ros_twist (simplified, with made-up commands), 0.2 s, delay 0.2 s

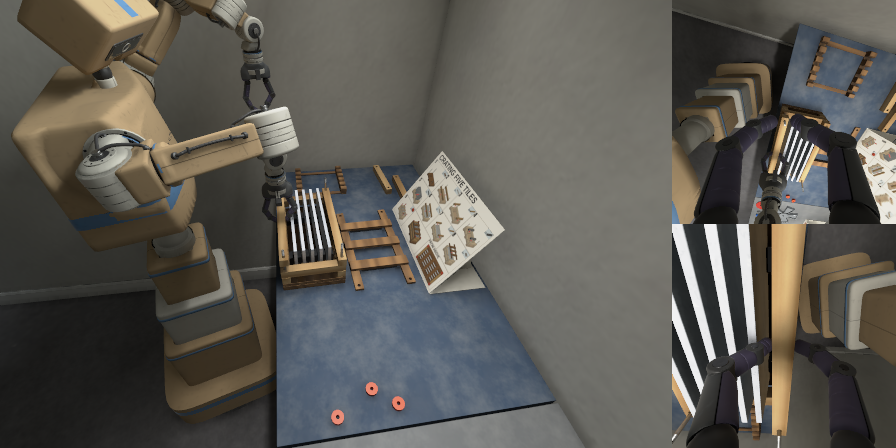R 346 -93 145, 0 0 -100, -97 23 0, 22, tips 0 -20 146, 0 18 146. L 385 207 392, 0 0 -100, 100 3 0, 14, tips 0 16 146, 0 -15 146. Base. Camera 199 -862 821, 30 67 -68, 92 -40 2

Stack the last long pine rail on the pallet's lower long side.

right_twist: {linear: {x: 0.000, y: 0.000, z: -0.004}, angular: {x: 0.00, y: 0.00, z: 0.00}}
right_gripper: {position: 0.007}
right_thumb: {thumb_x: 0.000, thumb_y: -0.019, thumb_z: 0.007}
right_index: {index_x: 0.000, index_y: 0.032, index_z: 0.013}
left_twist: {linear: {x: 0.000, y: 0.000, z: 0.000}, angular: {x: 0.00, y: 0.00, z: 0.00}}
left_gripper: {position: 0.014}
left_thumb: {thumb_x: 0.000, thumb_y: 0.000, thumb_z: 0.000}
left_index: {index_x: 0.000, index_y: 0.000, index_z: 0.000}
cmd_vel: {linear: {x: 0.000, y: 0.000}, angular: {z: 0.00}}
